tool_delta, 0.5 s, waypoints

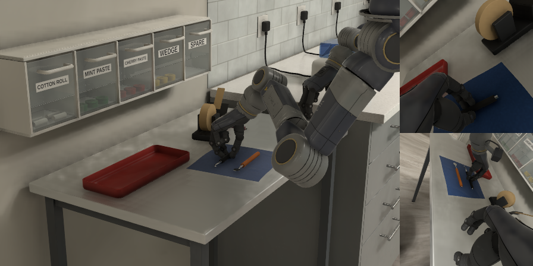R 340 506 1708, 0 100 0, -92 0 -38, 40, tips 15 19 125, 24 74 125, 6 74 126, -10 40 66, -22 39 60. L 71 566 1549, 0 100 0, 93 0 -37, 8, tips 15 -33 124, 24 -55 126, 6 -57 126, -10 -43 56, -22 -42 51. Base. Camera 1443, 0 31 95, 100 1 0

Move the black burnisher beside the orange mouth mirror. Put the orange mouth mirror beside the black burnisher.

R501500501t500500500i500500500m500500500r500500499l500500500 L501500486500500501502t500502500i500498500m500498500r500501500l500500500 B500500500
